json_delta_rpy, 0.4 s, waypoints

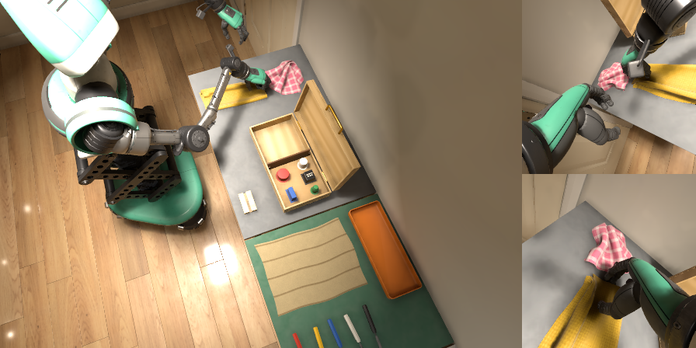R 610 24 22, 0 -1 -100, 100 -7 1, 44, tips 15 17 124, 24 76 125, 6 76 125, -10 40 66, -21 39 59. L 574 201 142, 1 -1 -100, -77 64 -1, 44, tips 15 -17 124, 24 -76 125, 6 -76 125, -10 -41 65, -21 -39 60. Base. Camera 311 -826 1230, 13 35 -93, 94 -34 0

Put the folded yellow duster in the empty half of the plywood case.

{"right": {"position": {"x": 0.8, "y": 0.6, "z": -12.7}, "rotation": {"roll": -0.1, "pitch": -0.2, "yaw": 0.2}, "thumb": {"thumb_x": 0.1, "thumb_y": -0.2, "thumb_z": 0.0}, "index": {"index_x": 0.0, "index_y": -0.5, "index_z": -0.7}, "middle": {"middle_x": 0.0, "middle_y": 0.1, "middle_z": 0.0}, "ring": {"ring_x": 0.0, "ring_y": -0.3, "ring_z": 0.2}, "little": {"little_x": 0.5, "little_y": 0.2, "little_z": -0.3}}, "left": {"position": {"x": -0.1, "y": 0.0, "z": 0.1}, "thumb": {"thumb_x": 0.1, "thumb_y": 0.2, "thumb_z": 0.0}, "index": {"index_x": -0.1, "index_y": 0.2, "index_z": -0.3}, "middle": {"middle_x": 0.0, "middle_y": -0.1, "middle_z": 0.0}, "ring": {"ring_x": 0.0, "ring_y": 0.0, "ring_z": -0.2}, "little": {"little_x": 0.6, "little_y": 0.3, "little_z": 0.0}}}
